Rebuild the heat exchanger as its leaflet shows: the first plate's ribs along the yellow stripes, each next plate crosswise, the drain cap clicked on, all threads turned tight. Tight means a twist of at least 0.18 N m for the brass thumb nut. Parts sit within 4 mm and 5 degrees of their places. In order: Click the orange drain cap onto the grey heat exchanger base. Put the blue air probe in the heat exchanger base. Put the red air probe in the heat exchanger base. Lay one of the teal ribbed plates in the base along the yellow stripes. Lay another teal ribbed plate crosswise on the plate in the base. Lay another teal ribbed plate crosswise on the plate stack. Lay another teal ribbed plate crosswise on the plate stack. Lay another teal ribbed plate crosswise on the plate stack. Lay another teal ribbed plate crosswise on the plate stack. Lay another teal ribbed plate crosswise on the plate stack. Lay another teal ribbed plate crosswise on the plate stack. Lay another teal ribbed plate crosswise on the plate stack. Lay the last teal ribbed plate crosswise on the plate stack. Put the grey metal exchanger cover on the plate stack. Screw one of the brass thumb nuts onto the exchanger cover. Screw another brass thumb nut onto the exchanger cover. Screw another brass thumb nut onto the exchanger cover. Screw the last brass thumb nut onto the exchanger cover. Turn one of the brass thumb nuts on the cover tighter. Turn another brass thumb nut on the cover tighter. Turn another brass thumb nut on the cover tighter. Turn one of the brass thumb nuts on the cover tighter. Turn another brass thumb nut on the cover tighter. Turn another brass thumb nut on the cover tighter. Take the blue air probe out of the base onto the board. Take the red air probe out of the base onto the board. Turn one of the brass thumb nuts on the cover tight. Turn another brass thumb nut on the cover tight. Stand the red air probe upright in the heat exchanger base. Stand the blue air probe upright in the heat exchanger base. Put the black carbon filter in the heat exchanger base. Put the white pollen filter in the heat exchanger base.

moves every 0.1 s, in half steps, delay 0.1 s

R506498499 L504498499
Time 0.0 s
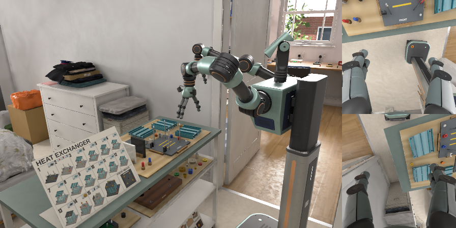C520 R543609705500600500428500431126t500425646i512574647m488574647e614571674 L521622595500600500572500569126t500575645i512426647m488426647e553550523

R506496499 L504494499
R506490499e500492500 L502488500e499488504
R506480499e502474498 L502478500e497478503
R506468499e500468500 L504468499e497468503
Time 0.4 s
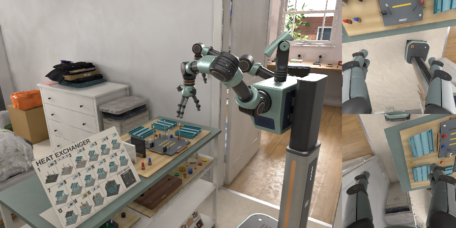C520 R543607705500600500428500431126t500425646i512574647m488574647e613571674 L521620595500600500573500569126t500575645i512426647m488426647e553549523

R507462497e498468502 L504460499e499462504
R504454499e494478507 L504454499e503454505
R504448499e492486510 L504446499e505450505
R506446499e492478507 L502444500e505446505
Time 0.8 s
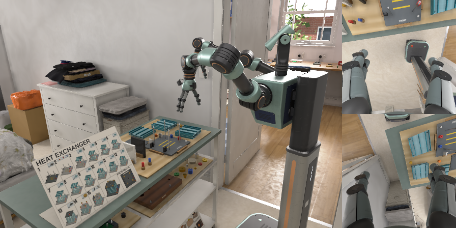C520 R543598705500600500428500431126t500425646i512574647m488574647e613564675 L521611595500600500573500569126t500575645i512426647m488426647e554541523

R506452499e498462502 L502450500e501452504
R507452497e500456500 L504452499e499454504
R505454497e500456500 L504454499e499454504
R505454497e500456500 L504456499e499454504
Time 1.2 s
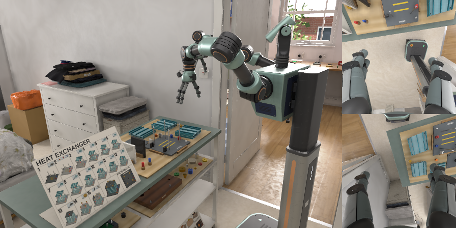C520 R543588705500600500428500431126t500425646i512574647m488574647e612557675 L521600595500600500573500569126t500575645i512426647m488426647e554530523

R506454499e500454500 L502454498e499454504
R506456499e500456500 L502454500e499456504
R506456499e500456500 L504454501e499454504
R506452499e500460502 L504452499e501452504
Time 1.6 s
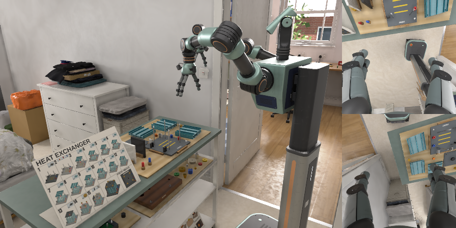C520 R543578705500600500428500431126t500425646i512574647m488574647e612546675 L521591595500600500573500569126t500575645i512426647m488426647e554520523

R506452499e500460502 L504452499e501452504
R506456499e500458500 L504454499e499456504
R506454499e500456500 L504454499e499454504
R506452499e500456500 L502452498e499452504
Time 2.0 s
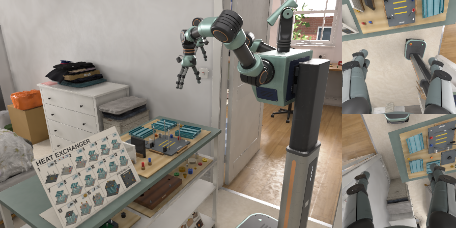C520 R543568705500600500428500431126t500425646i512574647m488574647e612537675 L521581595500600500573500569126t500575645i512426647m488426647e554510523

R506456499e500456500 L504454499e499454504
R506454499e500454500 L504452501e499452504
R507454497e500456500 L504452501e499454504
R507454497e500456500 L504452499e499454504
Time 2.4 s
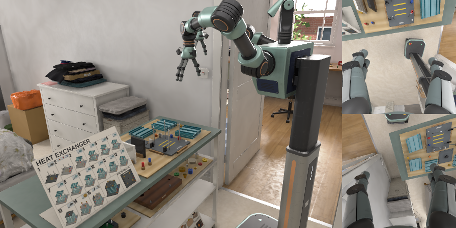C520 R543558705500600500428500431126t500425646i512574647m488574647e612527675 L521571595500600500573500569126t500575645i512426647m488426647e554500523

R507460497e503448497 L504460499e495458503
R506468499e508436493 L504468499e491464502
R506478499e505454495 L502476498e493474503
R508486500 L502486498
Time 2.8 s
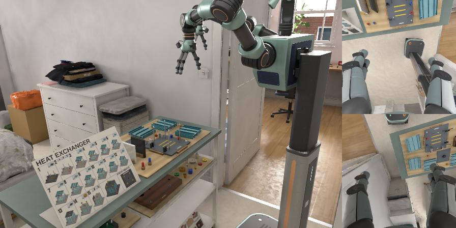C520 R543550705500600500428500431126t500425646i512574647m488574647e613514674 L521563595500600500572500569126t500575645i512426647m488426647e553492523

hold
R506498499 L504496501
hold
hold
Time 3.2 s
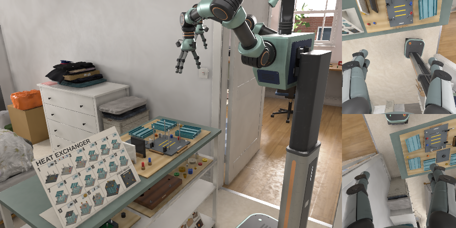C520 R543549705500600500428500431126t500425646i512574647m488574647e613512674 L521562595500600500572500569126t500575645i512426647m488426647e553490523

hold
B501502503
B503510512
B506521525
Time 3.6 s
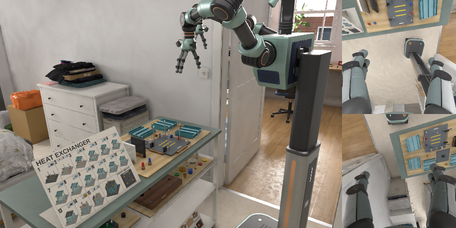C520 R542549704500600500428500431126t500425646i512574647m488574647e613513674 L521562594500600500572500569126t500575645i512426647m488426647e553490522

B509532537
B512542548
B514551559
B515557566
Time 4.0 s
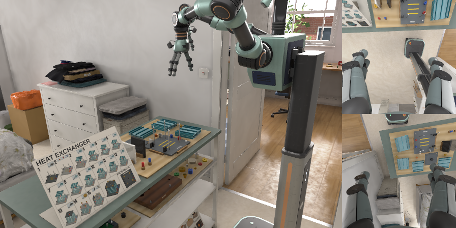C520 R516549683500600499437500422126t500425646i512574647m488574647e593513664 L508562571500600499563500578126t500575645i512426647m488426647e549490506

B515561572
B515562573
B515563575
B515560572
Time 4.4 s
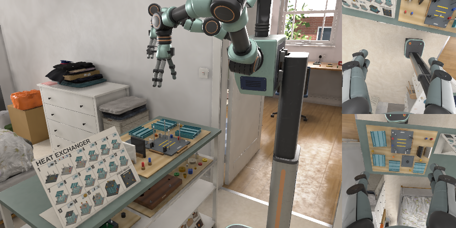C520 R474549635501600500456500410126t500425646i512574647m488574647e556512635 L491562525500600500545500590126t500575645i512426647m488426647e547491472

B514558569
B514554563
B512545553
B510537544
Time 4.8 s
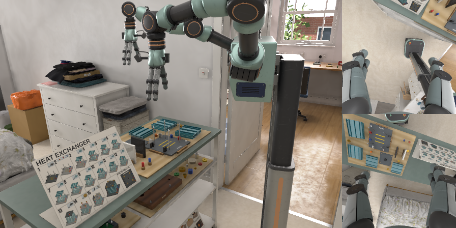C520 R448549586501600500474501403126t500425646i512574647m488574647e528512601 L487562481500600500526499597126t500575645i512426647m488426647e552490440

B507526532
B505515520
hold
hold
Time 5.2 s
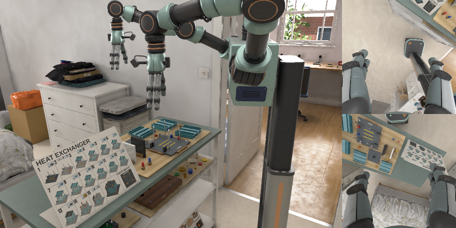C520 R440549563500600501483501402126t500425646i512574647m488574647e516512583 L488562462500600501517499598126t500575645i512426647m488426647e557489426

hold
hold
hold
hold
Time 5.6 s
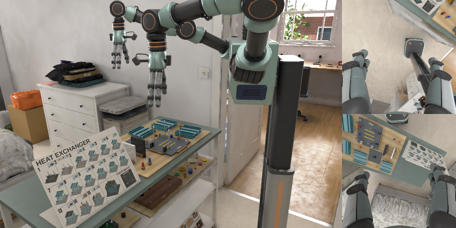C520 R441549567500600500482500402126t500425646i512574647m488574647e516512583 L489562465500600500518500598126t500575645i512426647m488426647e557490425

R505498495
hold
hold
hold
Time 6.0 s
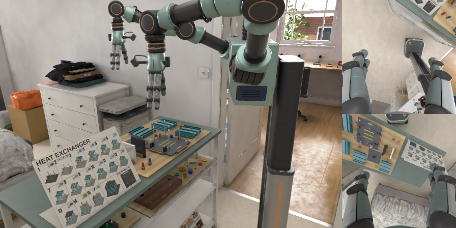C520 R441549564500600500482501402126t500425646i512574647m488574647e516513582 L488562463500600500518500598126t500575645i512426647m488426647e557490425

R507498506 L503496505
R506488499e498494500 L502486498e496488499
R507472497e500472498 L503472497e496472499
R506462499e500462500 L502462498e496462501
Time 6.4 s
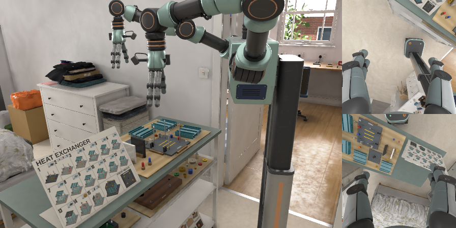C520 R441547566500600500482500402126t500425646i512574647m488574647e516512583 L488560464500600500518500598126t500575645i512426647m488426647e557489425

R508468502e498472500 L506466501e495464503
R507480506e498486502 L505478505e495478503
hold
hold
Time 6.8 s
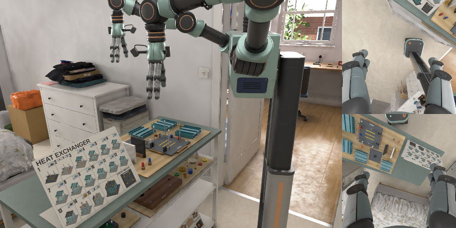C520 R441542565500600500482500402126t500425646i512574647m488574647e516505582 L489554464500600500518500598126t500575645i512426647m488426647e557483425

hold
hold
hold
R510504502e498510500 L506504501e498504502
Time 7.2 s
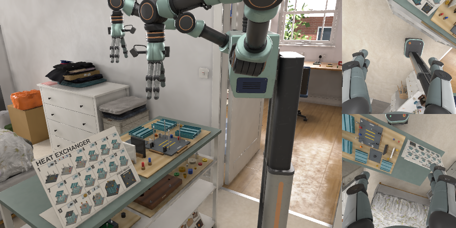C520 R440542565500600500482500402126t500425646i512574647m488574647e516505583 L488555464500600500518500598126t500575645i512426647m488426647e557483425

R509518504e498524500 L505518503e497518503
R507532504e498538500 L503530503e497530503
R505536503e498542500 L502532502e497534503
R505524503e498530500 L502522500e497524503
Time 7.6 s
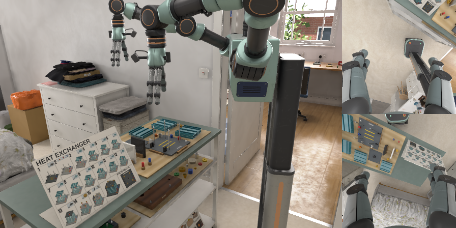C520 R441547565500600500482500402126t500425646i512574647m488574647e516509583 L489560464500600500518500598126t500575645i512426647m488426647e557487425

hold
hold
hold
L505498503
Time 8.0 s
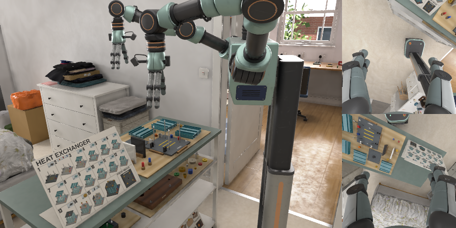C520 R441549565500600500482500402126t500425646i512574647m488574647e516512583 L488562464500600500518500598126t500575645i512426647m488426647e557490425

hold
R497506514498502502500t500507500i500494500m500494500
R475516538490504506500t500512500i500488500m500488500
R461522557486508509500t500511500i500489500m500489500e470552543
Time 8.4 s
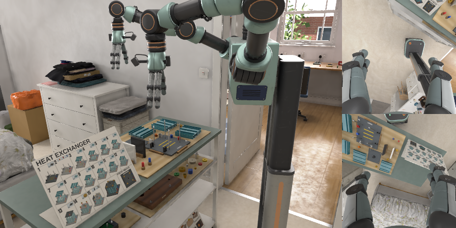C520 R439550567499600499481499402124t500429646i512570647m488570647e516512583 L488562464500600500518500598126t500575645i512426647m488426647e557490425

R464526562486508509500t500509499i500490499m500490499e466580544
R473530558488508508500t500507500i500489500m500489500e473564537
R477530556490508506500t500506500i500489500m500489500
R477538567492510507500t500506500i500488500m500488500
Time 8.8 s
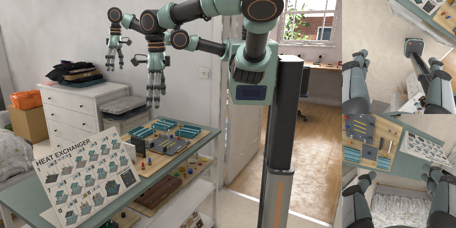C520 R431556579493599489476488404097t500441646i512555647m488555647e510525592 L488562464500600500518500598126t500575645i512426647m488426647e557490425

R477550577492512508500t500506500i500489500m500489500
R481560584490514506500t500507500i500489500m500489500
R487566587493514505500t500508500i500488500m500488500
R493570587495512503500t500509500i500488500m500488500
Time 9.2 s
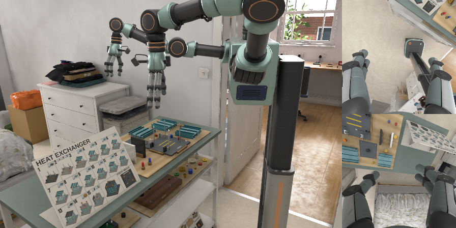C520 R425567595488598484468481407076t500449646i512542647m488542647e507536602 L488562464500600500518500598126t500575645i512426647m488426647e557490425

R500576584496512501500t500509500i500488500m500488500
R507574577498512502500t500509500i500488500m500488500
R513576572500510500500t500509500i500489500m500489500
R519580572500510498500t500512500i500494500m500494500
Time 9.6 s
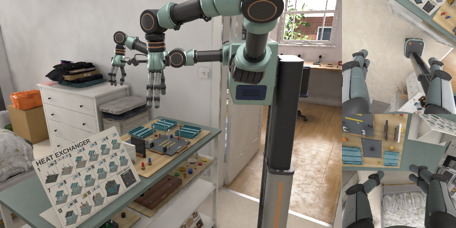C520 R424584613485597482460478411051t500460646i512528647m488528647e508550611 L488562464500600500518500598126t500575645i512426647m488426647e557490425

R523582571501510496500t500512500i500496500m500496500
R528582570501510496500t500512500
R530582566501510496500t500505499i500495499m500495499
R535582563503508497500t500503500i500499500m500499500
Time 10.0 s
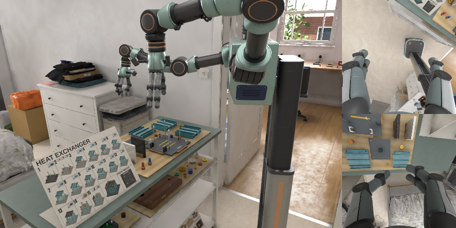C520 R429603628487598484453479414032t500473646i512523647m488523647e511563619 L488562464500600500518500598126t500575645i512426647m488426647e557490425

R540582560503508495500t500502500i500501500m500501500
R545580555503506495500i500502500m500502500
R549580556503506495500
R551580554506506493500
